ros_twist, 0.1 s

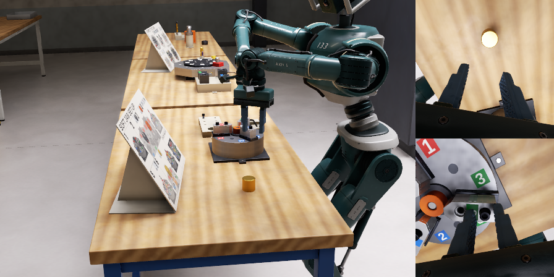R 363 -86 123, 0 0 -100, -26 -97 0, 24. L 400 308 197, 1 1 -100, 87 -50 0, 42. Base. Camera 671 1836 692, -8 -94 -32, -100 9 -2

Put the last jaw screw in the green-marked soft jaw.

right_twist: {linear: {x: 0.037, y: -0.084, z: 0.130}, angular: {x: 0.00, y: 0.00, z: 0.00}}
right_gripper: {position: 0.032}
left_twist: {linear: {x: 0.000, y: 0.000, z: 0.000}, angular: {x: 0.00, y: 0.00, z: 0.00}}
left_gripper: {position: 0.042}
cmd_vel: {linear: {x: 0.000, y: 0.000}, angular: {z: 0.00}}
